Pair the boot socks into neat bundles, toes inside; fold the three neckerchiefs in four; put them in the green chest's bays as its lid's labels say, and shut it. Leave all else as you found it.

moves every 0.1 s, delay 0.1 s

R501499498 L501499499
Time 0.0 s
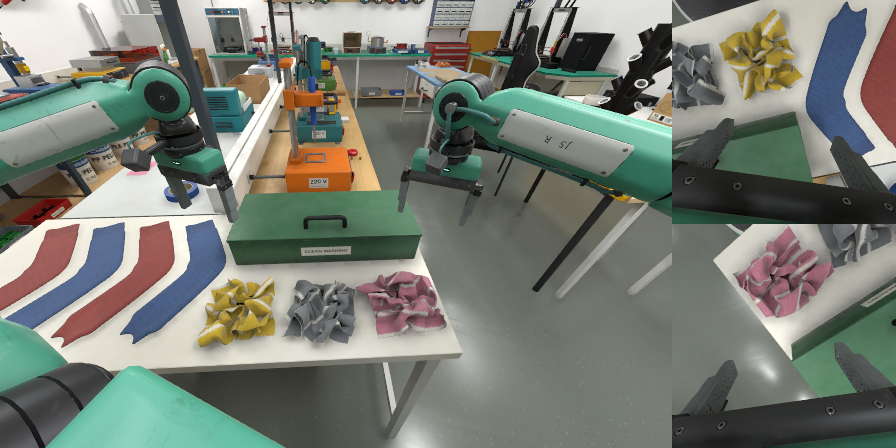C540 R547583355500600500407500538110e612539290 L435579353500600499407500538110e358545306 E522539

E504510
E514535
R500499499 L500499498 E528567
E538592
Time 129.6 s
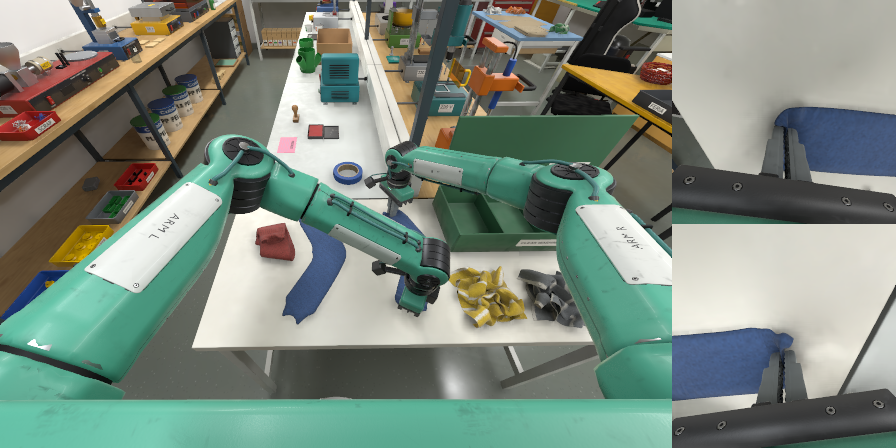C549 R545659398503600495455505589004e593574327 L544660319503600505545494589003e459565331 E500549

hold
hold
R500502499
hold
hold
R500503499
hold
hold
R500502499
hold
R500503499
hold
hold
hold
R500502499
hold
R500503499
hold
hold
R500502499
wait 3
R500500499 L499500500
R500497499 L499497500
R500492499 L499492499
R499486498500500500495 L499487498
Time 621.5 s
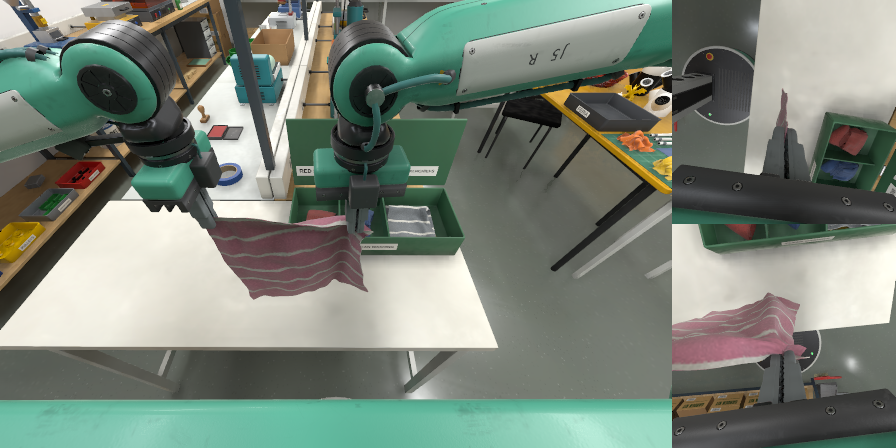C549 R506578315500600500600500507002e597508313 L448579318500600500501500600002e360546298 E500549

B501566498
B501568498
B501571499
B500570499
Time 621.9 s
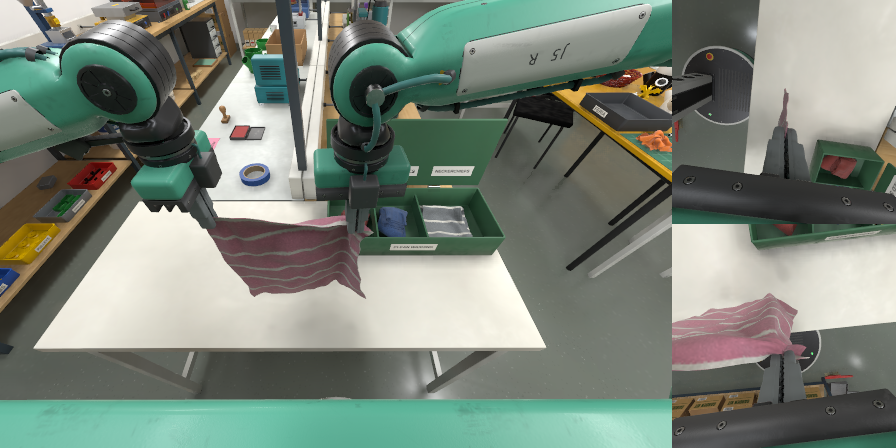C549 R506578315500600500600500507002e601508313 L448579318500600500501500600002e364546298 E500549

B500568498
B501565498
B501561499
B501556499
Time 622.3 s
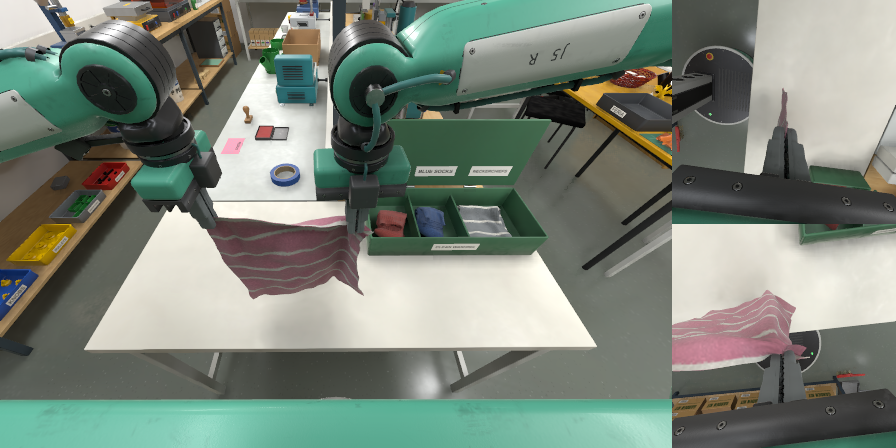C549 R506578315501600500600499507002e601508313 L449579318500600500501500600002e365546298 E500549

R503500499 B501551499
B501543499
B500535499
R504499498500500501500 B500528499
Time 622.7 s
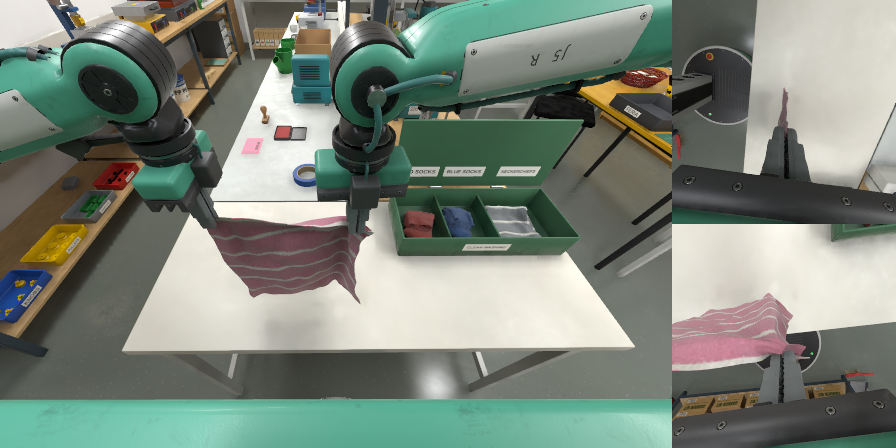C549 R506578315501600500600499507002e599508313 L449579318500600500501500600002e362546298 E500549

B500518500
B500509500
hold
hold
